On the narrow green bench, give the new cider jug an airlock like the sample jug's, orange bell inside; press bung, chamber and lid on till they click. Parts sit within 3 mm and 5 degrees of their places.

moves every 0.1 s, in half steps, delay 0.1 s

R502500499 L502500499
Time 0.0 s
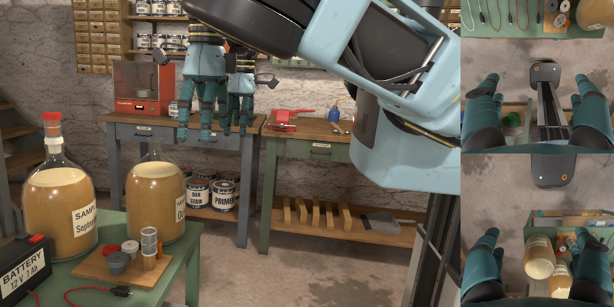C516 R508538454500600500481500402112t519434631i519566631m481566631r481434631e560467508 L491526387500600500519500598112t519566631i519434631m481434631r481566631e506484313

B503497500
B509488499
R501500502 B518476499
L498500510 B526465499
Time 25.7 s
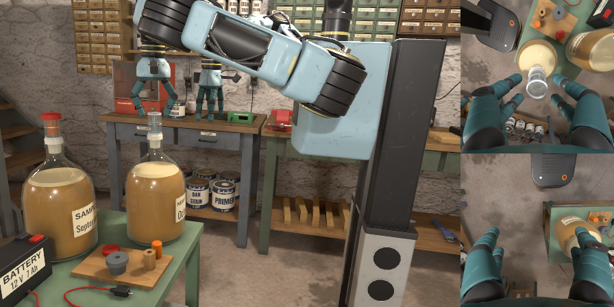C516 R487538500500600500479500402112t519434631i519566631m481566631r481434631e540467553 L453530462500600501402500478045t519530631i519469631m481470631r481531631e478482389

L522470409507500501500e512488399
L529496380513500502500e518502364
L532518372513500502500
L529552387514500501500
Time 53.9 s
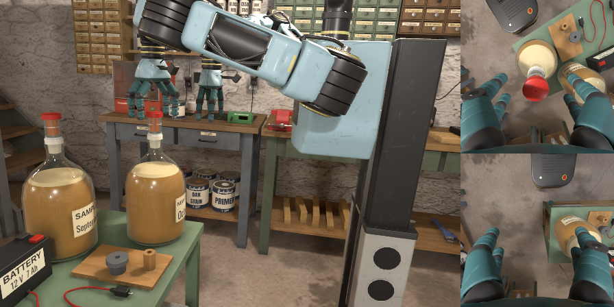C516 R487538500500600500479500402112t519434631i519566631m481566631r481434631e540467553 L453532462500600500434500424090t519553631i519447631m481447631r481553631e478482390

L505430484
L510424468
L517426446
L521436432
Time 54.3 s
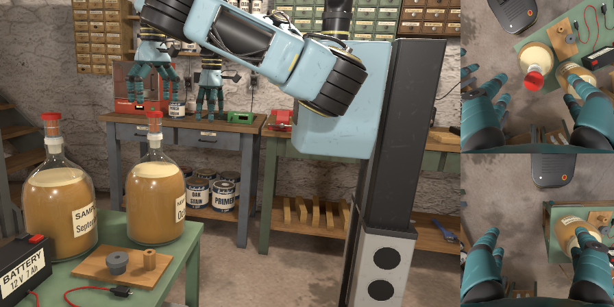C516 R487538500500600500479500402112t519434631i519566631m481566631r481434631e540467553 L453520459500600500434500424090t519553631i519447631m481447631r481553631e479478389

L518450436
L515466451
L508480473
hold
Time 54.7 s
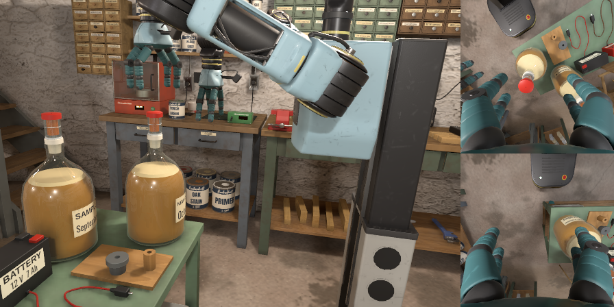C516 R487538499500600500479500402112t519434631i519566631m481566631r481434631e540467553 L456512449500600501434500424090t519553631i519447631m481447631r481553631e481475379

hold
hold
hold
hold
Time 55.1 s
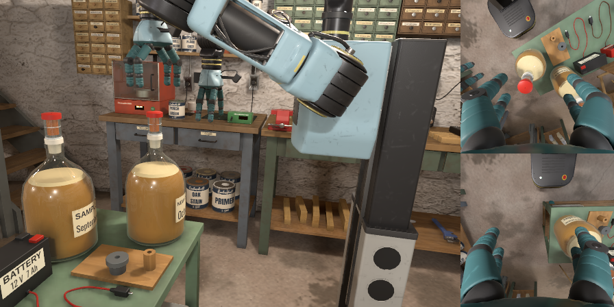C516 R487538500500600500479500402112t519434631i519566631m481566631r481434631e540467553 L456512449500600500434500424090t519553631i519447631m481447631r481553631e481475379

hold
hold
hold
hold
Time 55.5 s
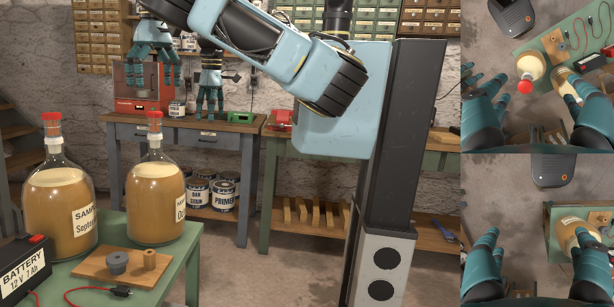C516 R487538500500600500479500402112t519434631i519566631m481566631r481434631e540467553 L456512449500600500434500424090t519553631i519447631m481447631r481553631e481475379

hold
hold
hold
hold
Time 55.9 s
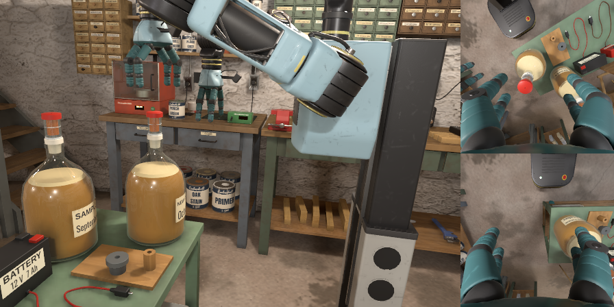C516 R487538500500600500479500402112t519434631i519566631m481566631r481434631e540467553 L456512449500600500434500424090t519553631i519447631m481447631r481553631e481475379

done
